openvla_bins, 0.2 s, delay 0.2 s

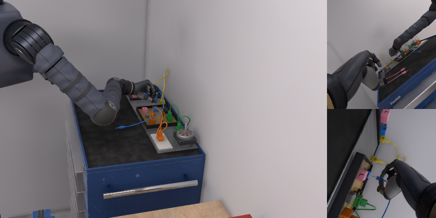R -25 -44 1794, 88 48 4, 20 -46 87, 1, tips 17 35 106, 19 55 109, 7 46 62, -10 43 55, -22 42 50. L -473 -136 1812, 70 65 29, -71 61 35, 8, tips 17 -30 106, 18 -64 108, 6 -43 74, -10 -40 66, -21 -39 60. Base. Camera 841, 6 -89 -45

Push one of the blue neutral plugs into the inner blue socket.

128 128 128 128 128 128 0 128 128 128 128 128 128 128 128 128 128 128 128 128 128 128 128 128 128 128 128 128 24 128 128 128 128 128 128 128 128 128 128 128 128 128 128 128 128 128 128
